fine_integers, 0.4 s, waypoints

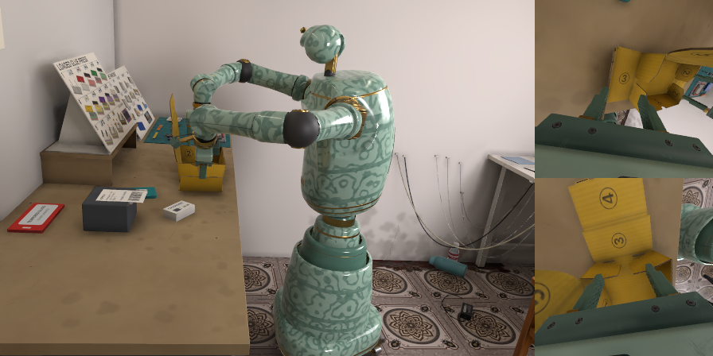R 537 -94 82, 0 1 -100, -100 -6 0, 73. L 516 206 88, 3 -54 -84, 5 -84 54, 52. Base. Camera 470 1508 528, -11 -94 -33, -99 9 9
53691,-9412,8214,-22840,21486,169,7302,51585,20585,8830,25696,827,224,5203,0,0,0

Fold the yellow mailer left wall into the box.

53674,-9668,6681,-22934,21555,153,7504,52321,16305,8723,25173,1609,2679,5182,-1,-5,-1
